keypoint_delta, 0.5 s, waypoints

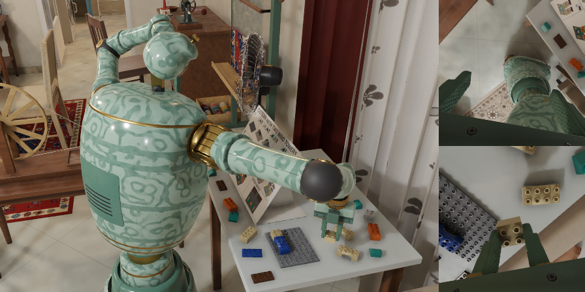R 328 841 948, 0 100 0, 94 0 -35, 30. L -203 533 1423, 0 100 0, 76 1 -65, 110. Base. Camera 932, -1 49 87, 100 1 0

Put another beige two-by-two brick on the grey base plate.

R390520480524499480469499522 L500500500 B500500500
